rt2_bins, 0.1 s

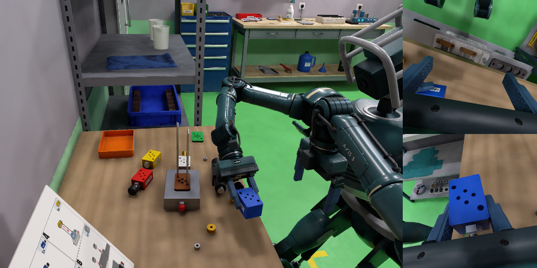R 417 14 114, -2 87 -50, 100 2 -1, 46. L 290 94 187, 0 0 -100, 0 100 0, 110. Base. Camera 734 556 646, -28 -83 -48, -95 30 3

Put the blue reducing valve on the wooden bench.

0 127 129 111 128 128 132 172 128 128 128 128 128 128 0 128 128 128
